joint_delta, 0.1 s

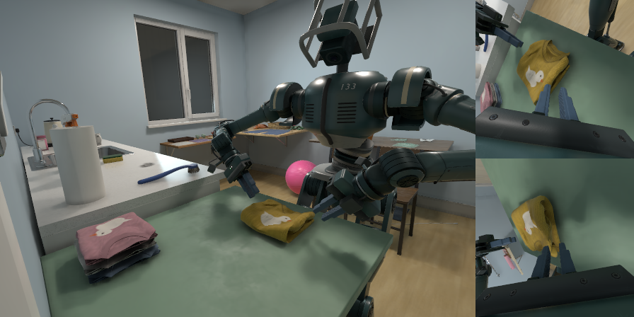R joints 45 59 -60 117 97 -59 -136, 381 -121 901, -1 69 -73, -3 -73 -69, 18. L joints 47 62 -64 118 -79 52 -119, 379 117 906, 2 -73 -68, -37 63 -69, 18. Torso joints 398. Base. Camera 897 369 1182, -66 -71 -23, -72 69 -5

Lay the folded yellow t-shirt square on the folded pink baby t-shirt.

R530493490515462462546500 L526503494512483526630500 B500500500
